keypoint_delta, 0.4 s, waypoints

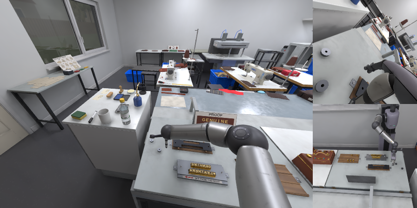R 72 586 451, 4 100 -3, 22 2 97, 81, tips 13 -11 103, 19 87 105, 5 89 105, -8 34 56. Base. Camera 671, 0 57 82, 100 0 0

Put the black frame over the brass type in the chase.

R657502511501500502485498505t500500501i500502500m500500500r500500500 B500500500
